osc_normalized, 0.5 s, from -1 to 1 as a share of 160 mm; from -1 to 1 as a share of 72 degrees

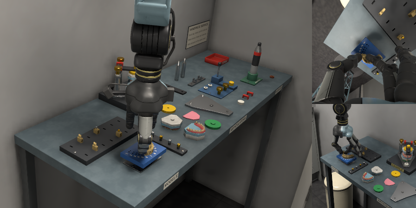R 476 341 70, 0 0 -100, 84 -54 0, 9, tips 0 -17 175, 30 95 176, 0 15 178, -30 98 175. Camera -159 841 589, 68 -57 -45, -60 -79 9

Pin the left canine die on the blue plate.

[-0.005, -0.019, -0.046, 0.000, 0.000, 0.000, 1.00, 0.000, 0.000, 0.000, 0.000, 0.000, 0.000, 0.000, 0.000, 0.000, 0.000, 0.000, 0.000]
